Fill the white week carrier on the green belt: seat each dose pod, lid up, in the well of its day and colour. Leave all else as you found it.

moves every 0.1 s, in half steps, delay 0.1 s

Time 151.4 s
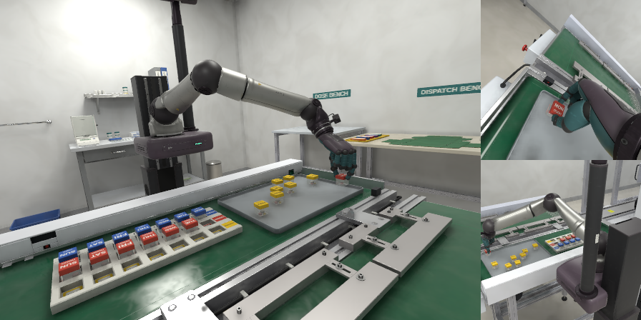C512 R577556430500600500553500415014t515526624i515565625m507544567r490541559l479540554e476475437

R429476468m500500497r500501498l500500498
R402486458500498500500e414464455
R383492449501498499500m500501498r499501498l500501499e397464452
R367498444e382464454
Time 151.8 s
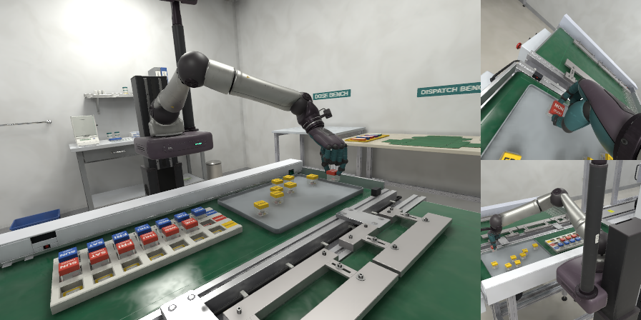C512 R561552423500600500554500416014t515526624i515565625m507544563r490542557l479540552e462468430

R363500442500498500500e379464463
R362500441r500501499l500501499e376466471
R363500442501498501500e375470478
R364500441e374472487
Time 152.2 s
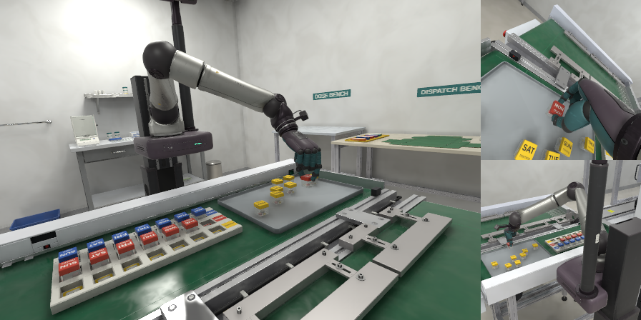C512 R541553414501600499555499416014t515526624i515565625m507545563r490543556l478541551e441462424

R364500441501498501500e376472496
R364500441500498500500e377474504
R364500441500498500500e379476512
R363500442500498500500e381478519
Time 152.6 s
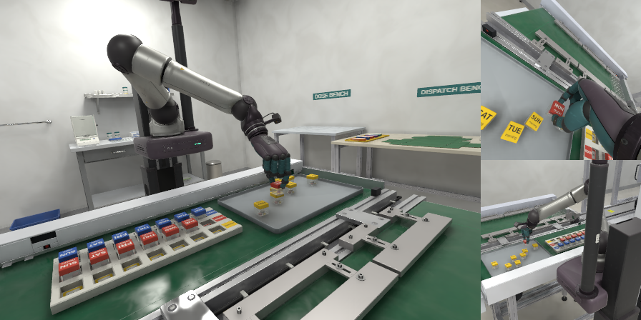C512 R517553404500600500556500417014t515526624i515565625m507545563r490543555l478542550e419457424

R363502442501498501500e385480526
R366500442e393482532
R369500442500498500500
R381500450500498500500
